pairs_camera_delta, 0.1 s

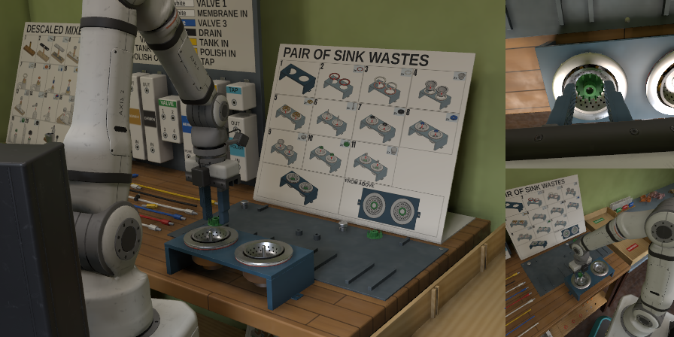R -77 98 1423, 6 95 30, 77 15 -62, 35. Camera 618, -5 -95 -29

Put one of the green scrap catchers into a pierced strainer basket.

position x=-2 y=+2 z=-2 grip=-6
